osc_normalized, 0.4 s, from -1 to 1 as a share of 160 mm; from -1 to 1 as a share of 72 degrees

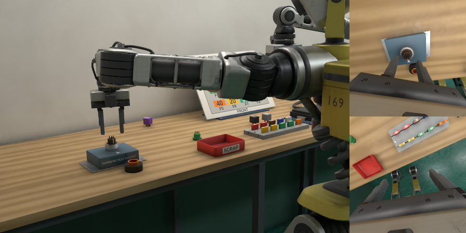R 369 -100 215, 0 0 -100, 0 -100 0, 110. L 423 470 105, 0 0 -100, -18 -98 0, 46. Base. Camera -717 716 407, 91 -36 -23, -37 -93 -3

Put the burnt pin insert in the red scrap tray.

[0.000, 0.000, 0.000, 0.000, 0.000, 0.000, -1.00, 0.030, 0.009, -0.157, -0.002, 0.002, -0.076, 0.17, 0.000, 0.000, 0.000]
